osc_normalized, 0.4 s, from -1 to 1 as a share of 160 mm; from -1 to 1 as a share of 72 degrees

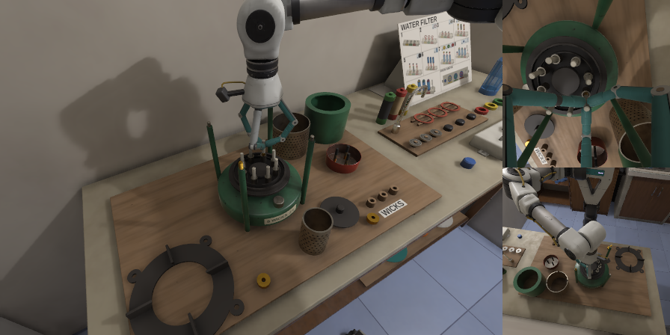R 587 36 924, 0 0 -100, 69 -72 0, 3, tips 0 -7 166, 7 4 166, -7 5 166. Camera 182 271 1322, 65 -32 -69, -48 -88 -5

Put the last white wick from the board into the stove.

[-0.002, 0.000, -0.082, 0.002, -0.001, 0.007, 1.00, 0.000, 0.000, 0.000, 0.000, 0.000, 0.000, 0.000, 0.000, 0.000]
